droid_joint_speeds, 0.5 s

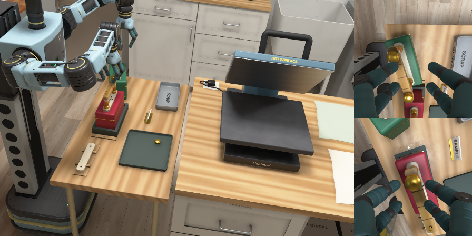R joints 104 19 -85 109 -75 95 -71, 352 8 216, 0 0 -100, 95 -30 0, 36, tips 19 -26 131, 19 26 131, -19 26 131, -19 -26 131. L joints 112 74 -86 126 -70 106 55, 353 270 254, 0 0 -100, 100 0 0, 44, tips 19 30 131, 19 -30 131, -19 -30 131, -19 30 131. Torso joints 652. Base. Camera 736 -1334 1090, -4 79 -61, 99 12 9

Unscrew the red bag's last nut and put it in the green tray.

[0.18, -0.11, -0.14, -0.03, 0.12, -0.16, 2.10, 0.67, 0.000, 0.000, 0.000, 0.000, 0.000, 0.000, 0.000, 0.000, 0.000, 0.000, 0.000, 0.000, 0.00, 0.00, 0.00, 0.00, 0.00, 0.00, 0.00, 0.61, 0.000, 0.000, 0.000, 0.000, 0.000, 0.000, 0.000, 0.000, 0.000, 0.000, 0.000, 0.000, 0.001, 0.000, 0.000, 0.000]
